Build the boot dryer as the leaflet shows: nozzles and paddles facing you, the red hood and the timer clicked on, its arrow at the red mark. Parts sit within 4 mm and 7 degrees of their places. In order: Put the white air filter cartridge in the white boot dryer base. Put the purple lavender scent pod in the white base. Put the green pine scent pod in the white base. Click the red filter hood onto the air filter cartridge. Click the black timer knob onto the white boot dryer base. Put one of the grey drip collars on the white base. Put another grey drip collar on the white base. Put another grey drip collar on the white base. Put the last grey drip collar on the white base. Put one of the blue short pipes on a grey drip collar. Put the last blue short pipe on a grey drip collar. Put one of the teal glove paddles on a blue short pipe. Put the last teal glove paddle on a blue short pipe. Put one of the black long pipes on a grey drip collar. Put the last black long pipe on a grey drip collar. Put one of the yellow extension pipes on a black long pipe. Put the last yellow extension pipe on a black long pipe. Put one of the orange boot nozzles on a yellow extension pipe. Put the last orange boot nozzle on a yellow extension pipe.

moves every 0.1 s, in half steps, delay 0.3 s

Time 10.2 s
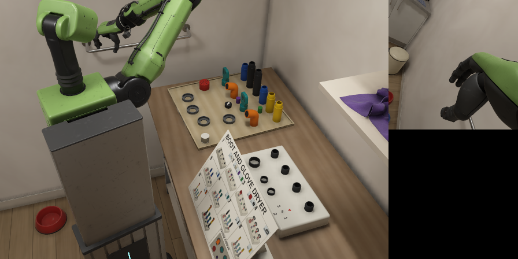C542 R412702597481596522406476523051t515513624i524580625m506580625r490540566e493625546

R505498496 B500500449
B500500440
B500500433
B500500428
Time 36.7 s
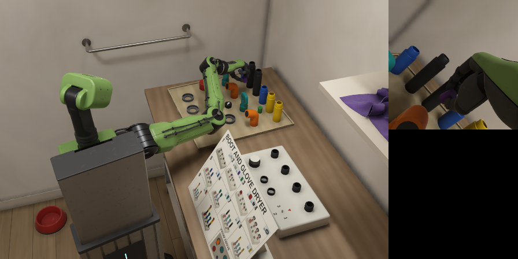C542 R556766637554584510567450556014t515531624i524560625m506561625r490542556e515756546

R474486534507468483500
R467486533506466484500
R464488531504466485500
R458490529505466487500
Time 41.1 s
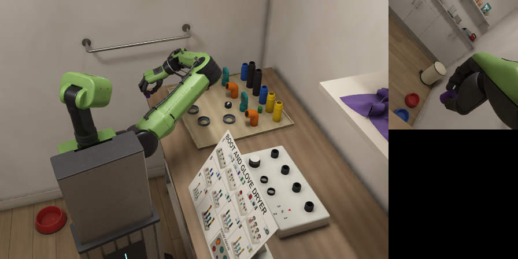C542 R447762603464592513412471464014t515531624i524560625m506561625r490543556e509699547

B500500483
B500500474
B500500466
R502500499 B500500458
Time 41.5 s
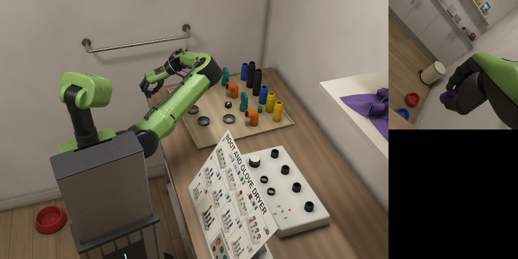C542 R449762603464592514411471465014t516531624i524560625m506561625r490543556e510699546

B500500451
B500500444
B500500438
R500498500 B500500433
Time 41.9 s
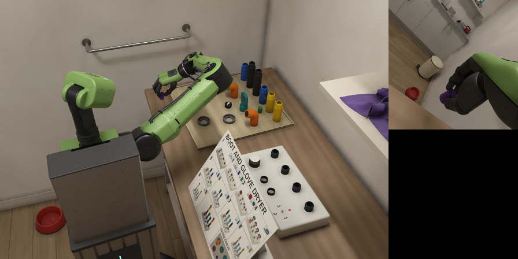C542 R465762599466592517408471475014t516531624i524560625m506561625r490543556e518699537

B500500429
B500500425
R500500500 B500500422
B500500420
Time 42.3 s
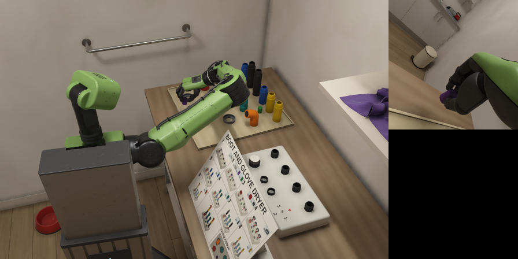C542 R492762588470592524405471494014t516531624i524560625m506561625r490543556e531699517

B500500419
B500500418
B500500420
B500500421
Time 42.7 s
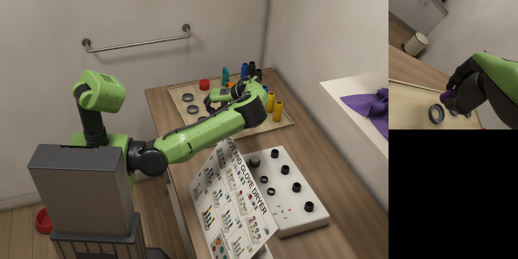C542 R520762567477592530406471517014t516531624i524560625m506561625r490543556e542699490

B500500424
B500500428
B500500433
B500500438
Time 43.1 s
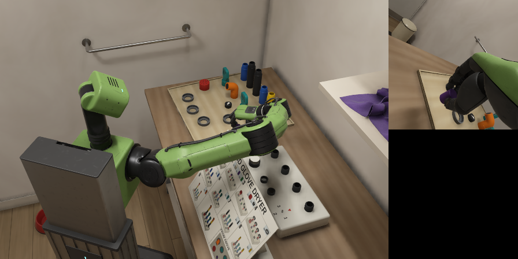C542 R544762540485592535413471539014t516531624i524560625m506561625r490543556e546699460

B500500444
B500500451
B500500459
B500500466
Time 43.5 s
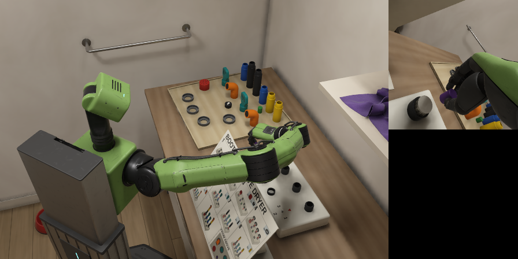C542 R558762514492592537422471556014t516531624i524560625m506561625r490543556e544699434

Rt500511497 B500500474
R498500502 B500500483
B500500492
hold
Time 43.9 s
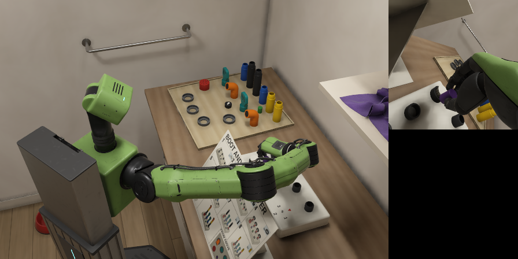C542 R563762497497592538430471565014t516531624i524560625m506561625r490543556e539699418

hold
hold
hold
R496508498496494498500
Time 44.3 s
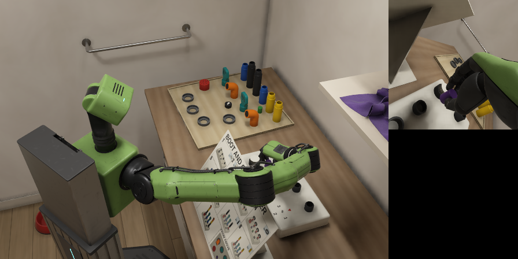C542 R564762494497592538431471566014t515531624i524560625m506561625r490543556e538699414

R492518494492486496500
R492522492490480494500
R492522492490478494500
R494520492490478494500
R496518494492480494500
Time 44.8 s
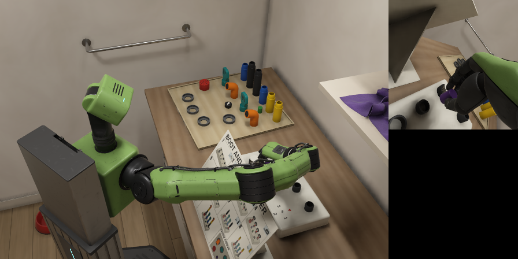C542 R563764493497594535427474564014t515531624i524560625m506561625r490543556e538698417

R498518496494486496500
R498516498494490498500
R500510500
hold
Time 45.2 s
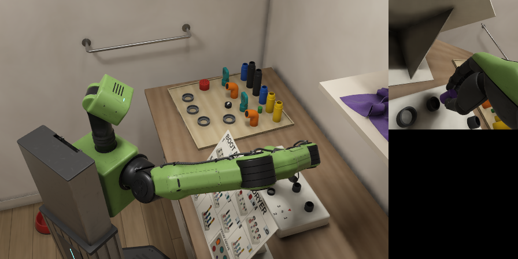C542 R562768492496596528417481552014t515531624i524560625m506561625r490543556e539695425

hold
R500500500500500500500
hold
R500506500500502500500
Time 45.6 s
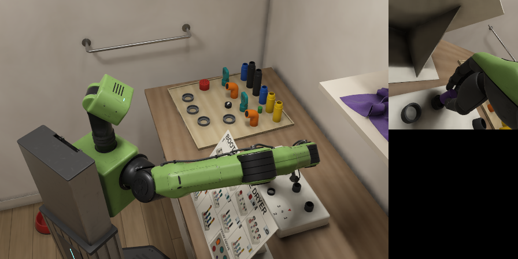C542 R562771491496597525415484549014t515531624i524560625m506561625r490543556e540695428

R500510500500504500500
R500512500
R500512500500502500500
R500512502502504500500
R498512502
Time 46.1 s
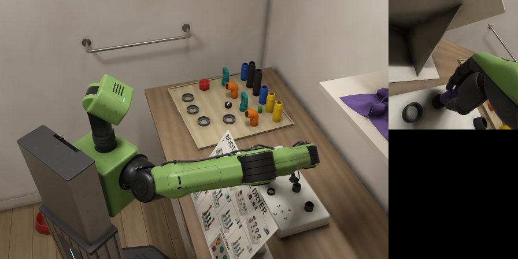C542 R562772491496597525415483550014t515531624i524560625m506561625r490543556e540695427

R498514500500502500500
R500516500500504500500
R500510500
hold
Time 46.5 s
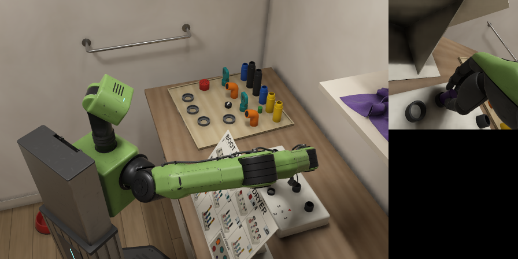C542 R562775491497596526416483552014t515531624i524560625m506561625r490543556e541697426

hold
Rt501506498i499497499m500498499
Rt501500500i500500501m500499500
Rt500499500i500502500m500501500
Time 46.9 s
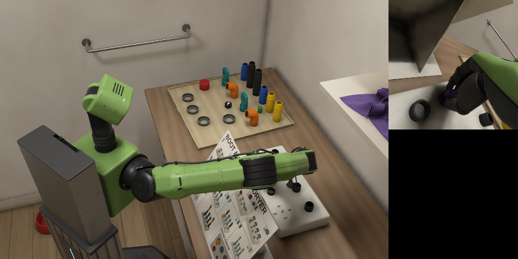C542 R562777491497596526417483554014t515531624i524559625m506561625r490543556e541698426

Rt500497500i500503500m500503500
Rt500496500i500504499m500504500
Rt500494500i500508500m500508500r500499502
Rt500496500i500507500r500499505
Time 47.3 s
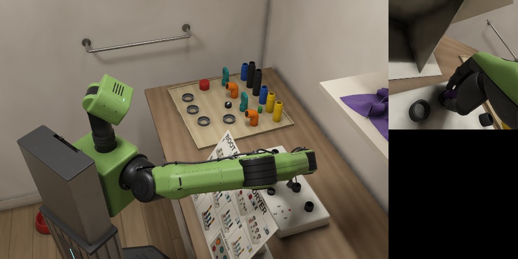C542 R562777491497596526417483554017t515529624i524561626m506561625r490543556e541698426

Rr500499505
Ri500502500r500499506
Rm501500500r500499505
R500486502498498500500r500499504
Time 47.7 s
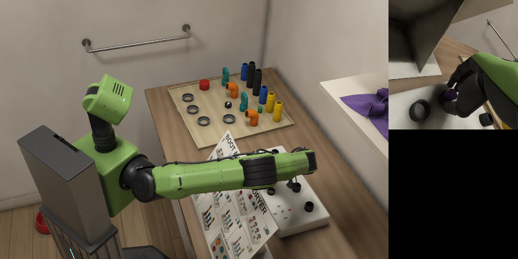C542 R562777491497596526417483554030t515524624i524568625m506569625r490542558e541698426

R502460502498496500500t500500501
R506446506498502500500t500497501i500503500m500503500
R514450510494516502500
R526458511490528500500i500502500
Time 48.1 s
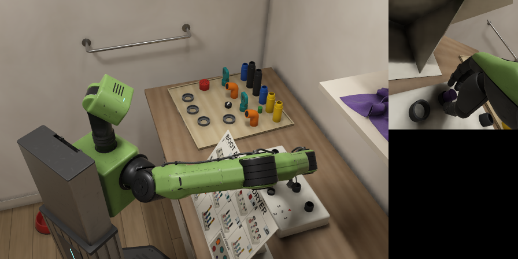C542 R562776491497597526417483553032t515523624i524570625m506570625r490541565e541697426

R536464515490532498500
R538470515492530496500
R536476511496526496500
R526484507498516496500
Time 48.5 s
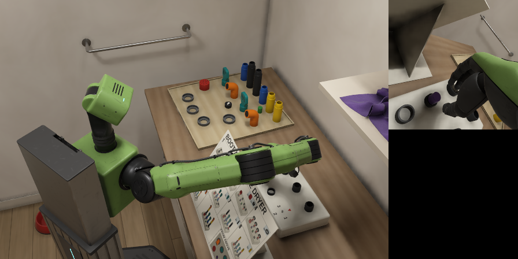C542 R565765493499598522423485562037t515521625i524573625m506573625r490540566e539693427

R514492504
hold
R500500500500500500500
hold
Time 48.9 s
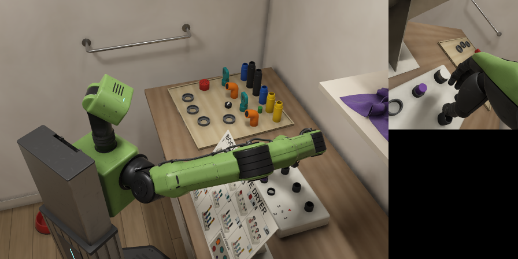C542 R573760495505598517436490576037t515521625i524573625m506573625r490540566e537690428

B500500503
B500500512
B500500526
R498500504 B500500540
B500500551
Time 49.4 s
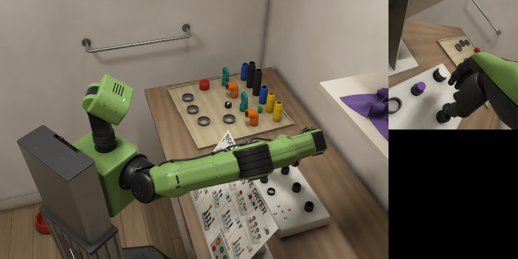C542 R574760495506598517436490576037t515521625i524573625m506573625r490540566e538690428

B500500560
R498500502 B500500567
B500500572
B500500574
